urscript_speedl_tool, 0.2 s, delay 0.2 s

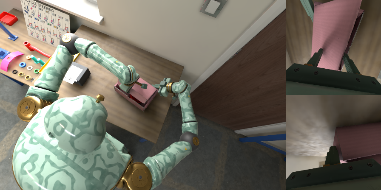R 152 814 387, -70 64 31, -41 -1 -91, 0. L 9 735 344, 13 97 18, -58 22 -78, 66. Base. Camera 1641, 9 93 37, 99 -10 0

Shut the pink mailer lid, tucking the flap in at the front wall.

speedl(in_tool([0.000, 0.000, 0.000, 0.00, 0.00, 0.00]), a=5) # right
rq_move(254) # right
speedl(in_tool([0.001, 0.010, 0.006, 0.03, 0.01, 0.03]), a=5) # left
rq_move(114) # left
set_base([0.000, 0.000, 0.00])
